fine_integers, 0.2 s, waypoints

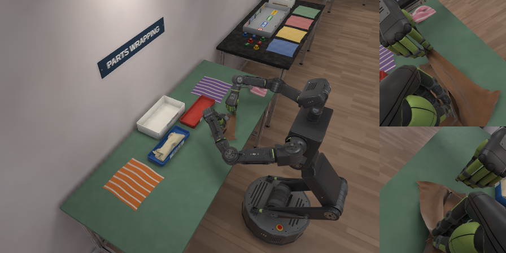R 497 -97 95, -18 1 -98, 1 100 1, 0, tips 14 40 125, 22 51 126, 4 52 126, -13 47 121, -27 49 110. L 503 74 94, -19 0 -98, 0 100 0, 0, tips 17 -48 122, 21 -60 125, 4 -47 123, -12 -51 122, -28 -53 109. Base. Camera 32 1225 1407, 37 -58 -73, -85 -52 -1
49713,-9748,9501,-109,-29614,-92,0,1428,3951,12527,2184,5109,12588,380,5163,12581,-1290,4675,12119,-2721,4877,10953,50330,7382,9446,-51,-29514,-11,0,1656,-4841,12200,2121,-6046,12484,431,-4687,12348,-1229,-5053,12154,-2751,-5297,10910,0,0,0

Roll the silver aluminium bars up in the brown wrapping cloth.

49727,-9770,9465,-129,-29620,-82,0,1656,6094,11692,1993,3945,12137,461,4603,12299,-1287,4657,12110,-2755,4913,10950,49957,7281,9233,-39,-29590,-142,0,1555,-4621,12237,2117,-5958,12440,431,-4987,12448,-1229,-5153,12155,-2759,-5301,10909,-2,1,0
